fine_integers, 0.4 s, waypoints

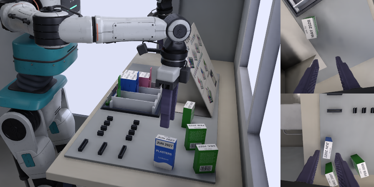R 553 -389 170, 0 0 -100, 22 98 0, 39. L 493 278 164, 10 22 -97, -90 44 1, 44. Base. Camera 584 -1228 632, -12 90 -42, 99 15 5
55255,-38909,17015,-3445,-31201,53,3917,49314,27836,16423,-15492,24846,1987,4379,0,0,0

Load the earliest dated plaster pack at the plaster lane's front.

55435,-38834,10449,-3461,-31214,69,3916,49343,27839,16427,-15492,24849,1993,4379,-6,1,2
